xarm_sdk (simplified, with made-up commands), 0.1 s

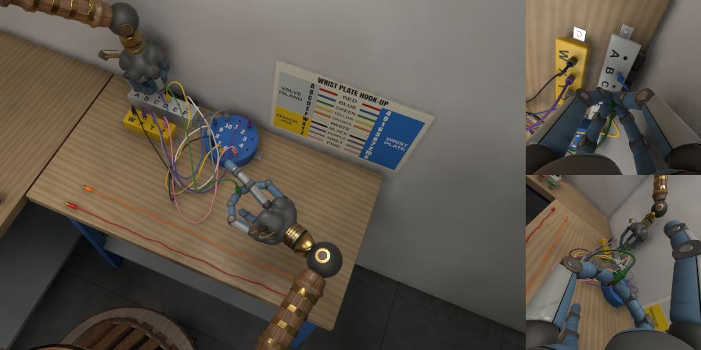R 596 -80 196, 12 98 -17, 99 -12 1, 7, tips 0 -14 162, 115 0 177, 0 13 161, -116 0 177. L 761 365 105, 10 -8 -99, 23 97 -6, 8, tips 0 12 178, 14 0 179, 0 -15 179, -13 0 178. Base. Camera 214 -379 1243, 39 23 -89, 59 -81 5
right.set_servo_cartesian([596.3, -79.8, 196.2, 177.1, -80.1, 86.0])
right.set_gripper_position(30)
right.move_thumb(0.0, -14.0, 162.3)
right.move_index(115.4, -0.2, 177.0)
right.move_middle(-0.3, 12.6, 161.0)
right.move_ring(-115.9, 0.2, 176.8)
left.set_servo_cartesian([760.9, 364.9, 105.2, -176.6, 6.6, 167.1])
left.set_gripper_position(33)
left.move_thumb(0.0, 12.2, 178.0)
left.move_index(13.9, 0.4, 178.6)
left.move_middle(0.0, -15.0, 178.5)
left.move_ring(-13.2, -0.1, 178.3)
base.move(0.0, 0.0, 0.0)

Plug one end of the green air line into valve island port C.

right.set_servo_cartesian([595.2, -79.1, 190.6, 179.8, -80.1, 83.2])
right.set_gripper_position(0)
right.move_thumb(0.0, -5.0, 155.4)
right.move_middle(-0.8, 0.5, 152.8)
left.set_servo_cartesian([762.2, 365.8, 99.0, -177.4, 6.6, 167.7])
left.set_gripper_position(0)
left.move_thumb(0.0, -1.6, 169.3)
left.move_index(-8.0, 0.3, 165.4)
left.move_middle(0.0, 6.8, 164.7)
left.move_ring(7.6, 0.0, 164.5)
base.move(-0.1, -0.1, 0.0)
